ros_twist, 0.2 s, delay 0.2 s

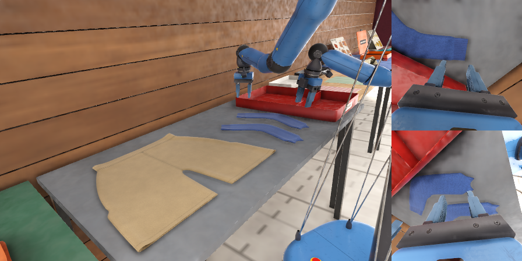R 349 0 116, 19 7 -98, -98 5 -19, 50. L 649 116 116, 6 -2 -100, 72 70 3, 50. Base. Camera -485 921 458, 85 -38 -36, -43 -90 -8

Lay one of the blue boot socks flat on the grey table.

right_twist: {linear: {x: 0.000, y: -0.001, z: -0.069}, angular: {x: 0.00, y: 0.00, z: 0.00}}
right_gripper: {position: 0.050}
left_twist: {linear: {x: -0.001, y: 0.000, z: -0.066}, angular: {x: 0.00, y: 0.00, z: 0.00}}
left_gripper: {position: 0.050}
cmd_vel: {linear: {x: 0.000, y: 0.000}, angular: {z: 0.00}}
